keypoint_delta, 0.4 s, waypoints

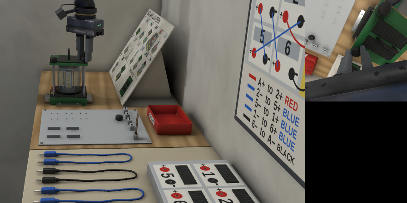R -189 326 1379, 0 100 0, -84 0 54, 21. Base. Camera 1283, 2 31 95, 100 -7 0

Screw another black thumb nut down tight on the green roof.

R501499499491499474507499528 B500500500
